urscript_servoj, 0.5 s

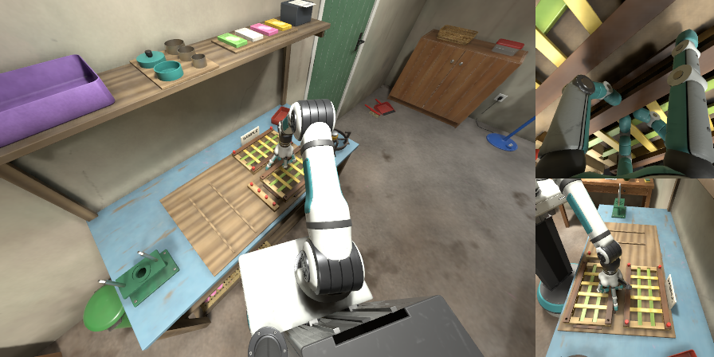R joints 10 57 80 0 42 141, 672 -109 44, 0 0 -100, -88 -47 0, 26, tips 0 -21 132, 100 -33 140, 12 17 132, -12 17 132, -95 -31 143. Torso joints 785. Base. Camera 13 167 881, 56 -16 -82, -27 -96 0
servoj([0.1786, 1.0015, 1.3990, 0.0062, 0.7405, 2.4652])
rq_move(214)
set_thumb([0.000, -0.021, 0.132])
set_index([0.100, -0.033, 0.140])
set_middle([0.012, 0.017, 0.132])
set_ring([-0.012, 0.017, 0.132])
set_little([-0.095, -0.031, 0.143])
set_torso([0.785])
set_base([0.000, 0.000, 0.0000])

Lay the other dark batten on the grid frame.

servoj([0.1796, 1.0235, 1.3874, 0.0120, 0.7328, 2.4600])
rq_move(238)
set_thumb([0.000, -0.020, 0.132])
set_middle([0.013, 0.014, 0.131])
set_ring([-0.012, 0.016, 0.131])
